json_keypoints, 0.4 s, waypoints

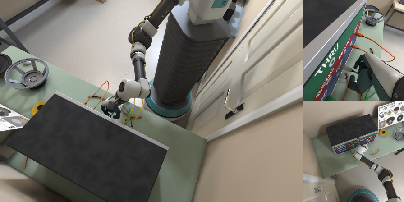R 389 -657 909, 43 -9 -90, -67 -70 -26, 12, tips 17 28 107, 17 66 107, 7 44 70, -10 41 61, -22 40 56. Base. Camera 685 -635 1632, -40 25 -88, 32 94 12
{"arm": {"points": [337.5, -646.5, 1016.7, 400.1, -645.6, 913.1, 378.7, -667.9, 904.9], "thumb": [17.1, 27.6, 106.8], "index": [17.4, 65.7, 107.4], "middle": [6.6, 43.6, 70.0], "ring": [-10.3, 41.1, 60.9], "little": [-21.6, 39.7, 55.7]}, "base": [0.0, 0.0, 0.000]}

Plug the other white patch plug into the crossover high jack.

{"arm": {"points": [336.8, -646.9, 1016.5, 396.6, -648.6, 911.9, 380.4, -665.5, 905.6], "thumb": [17.1, 33.2, 106.3], "index": [17.4, 60.6, 107.5], "middle": [6.6, 43.7, 73.3], "ring": [-10.2, 40.3, 66.4], "little": [-21.4, 39.5, 58.9]}}
